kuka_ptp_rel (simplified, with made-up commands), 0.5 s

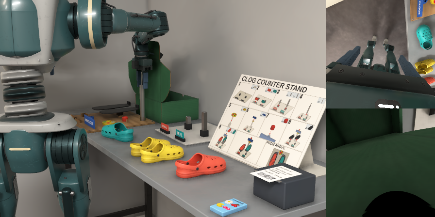R joints 87 39 -103 58 -84 76 -102, 587 -333 973, 0 0 -100, -86 -51 0, 46. L joints 106 24 -101 132 -81 77 -75, 272 51 1077, 0 0 -100, 0 -100 0, 110. Torso joints 495. Base. Camera -1431 -455 1294, 98 1 -21, 1 -100 -1

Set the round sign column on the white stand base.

R: PTP_REL {A1 -0.21, A2 -0.01, A3 0.21, A4 -0.35, A5 0.29, A6 -0.09, A7 -0.41}
R: GRIP(5.7)
L: PTP_REL {A1 -0.01, A2 0.01, A3 -0.01, A4 -0.04, A5 0.01, A6 0.00, A7 -0.06}
